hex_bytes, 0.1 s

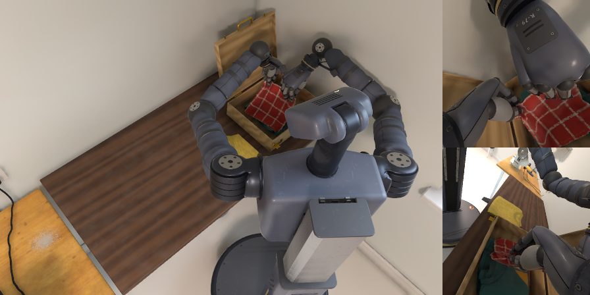R 314 1113 1011, -2 100 -1, -85 -2 -53, 0, tips 13 38 125, 21 50 125, 4 49 127, -12 47 122, -28 49 109. L 238 1113 1098, -6 100 -6, -70 -8 -71, 0, tips 16 -39 125, 21 -52 126, 4 -48 125, -13 -47 122, -28 -49 109. Base. Camera 1266, 3 82 57, 100 -4 0

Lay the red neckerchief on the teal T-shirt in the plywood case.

7F57D08308267F080AFFF8008008008008008008008008008008008008008008008027D382A818805801FFD800800800800800800800800800800800800800800800800800800
